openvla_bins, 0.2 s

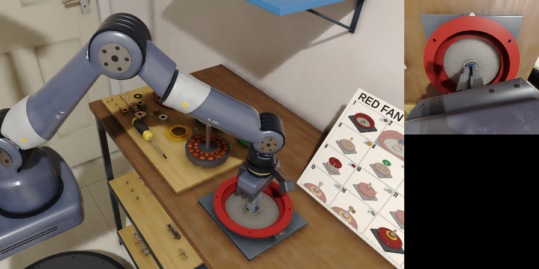R 127 172 882, -4 78 62, -62 47 -62, 8. Base. Camera 715, 3 -78 -62

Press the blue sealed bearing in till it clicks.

128 125 126 128 128 128 21 128 128 128
